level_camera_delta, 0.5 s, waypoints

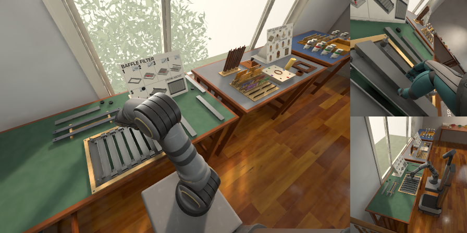R -135 617 418, 0 100 -1, 86 0 51, 30, tips 13 17 105, 18 59 105, 4 59 105. Base. Camera 652, 0 76 65, 100 0 0

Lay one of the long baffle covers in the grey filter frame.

R500506500501500500502t500499500i500501500m500502500 B500500500
